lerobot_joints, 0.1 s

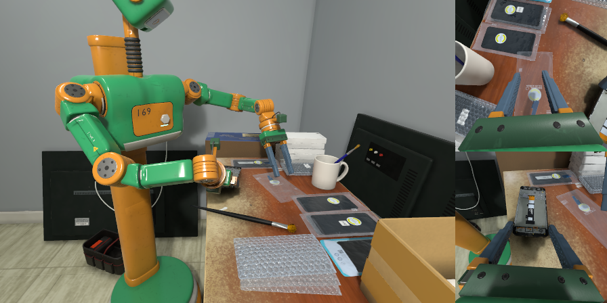R joints 48 2 -46 65 -92 88 -75, 316 107 37, -41 71 -57, 87 49 -2, 73. L joints 30 74 -31 111 -107 60 6, 435 262 61, 54 -22 -81, -40 -92 -2, 44. Torso joints 677. Camera 743 -364 375, -62 71 -35, 75 66 2
{"right_j1.pos": 48.4, "right_j2.pos": 2.4, "right_j3.pos": -45.6, "right_j4.pos": 64.8, "right_j5.pos": -91.6, "right_j6.pos": 88.1, "right_j7.pos": -75.3, "right_grip.pos": 92, "left_j1.pos": 30.1, "left_j2.pos": 74.0, "left_j3.pos": -30.7, "left_j4.pos": 111.3, "left_j5.pos": -107.2, "left_j6.pos": 59.7, "left_j7.pos": 5.7, "left_grip.pos": 55, "t1.pos": 677.2}

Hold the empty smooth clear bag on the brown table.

{"right_j1.pos": 48.4, "right_j2.pos": 2.4, "right_j3.pos": -45.5, "right_j4.pos": 64.6, "right_j5.pos": -91.5, "right_j6.pos": 88.1, "right_j7.pos": -75.4, "right_grip.pos": 80, "left_j1.pos": 28.6, "left_j2.pos": 72.4, "left_j3.pos": -31.8, "left_j4.pos": 109.0, "left_j5.pos": -107.0, "left_j6.pos": 57.4, "left_j7.pos": 1.4, "left_grip.pos": 55, "t1.pos": 677.2}
